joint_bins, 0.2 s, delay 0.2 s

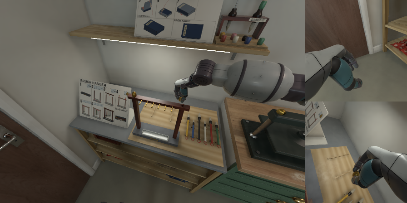R joints 92 57 -90 116 57 -63 46, 651 -192 1054, -4 -7 -100, 94 33 -7, 14, tips 21 41 153, 30 77 154, 5 75 154. L joints -6 24 -43 67 -42 -61 155, 215 324 365, 25 1 -97, -25 -97 -7, 40, tips 21 -27 153, 30 -88 154, 6 -88 155. Torso joints 553. Base. Camera 131 -3 1537, 72 -2 -70, -3 -100 0

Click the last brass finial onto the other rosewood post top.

138 137 135 140 156 130 96 0 128 128 128 128 128 128 128 128 128 128 128 128 129 128 128 128 86 128 128 128 128 128 128 128 128 128 127 128 128 128
